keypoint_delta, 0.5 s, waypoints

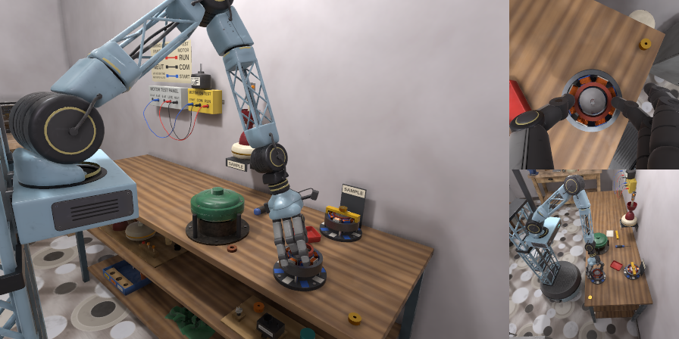R 152 479 822, 38 92 -13, -31 -1 -95, 65, tips 0 -47 176, 30 94 176, 0 41 178, -30 95 176. Base. Camera 583, 1 29 96, 100 -3 0

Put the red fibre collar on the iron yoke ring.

R501502500495500488504502516t500509499i500500500m500488498r500500500 B500500500
